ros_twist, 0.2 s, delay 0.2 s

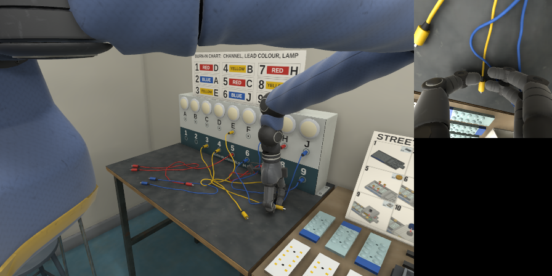R 609 -481 2, -2 -12 -99, 98 -19 1, 9, tips 0 -15 158, 15 18 157, -15 15 160. Base. Camera -148 -495 511, 89 30 -33, 32 -95 -1

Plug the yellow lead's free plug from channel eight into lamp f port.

twist: {linear: {x: 0.000, y: 0.000, z: 0.000}, angular: {x: 0.00, y: 0.00, z: 0.00}}
gripper: {position: 0.004}
thumb: {thumb_x: 0.000, thumb_y: 0.010, thumb_z: -0.014}
index: {index_x: 0.000, index_y: -0.025, index_z: -0.012}
middle: {middle_x: 0.000, middle_y: -0.008, middle_z: -0.010}
cmd_vel: {linear: {x: 0.000, y: 0.000}, angular: {z: 0.00}}
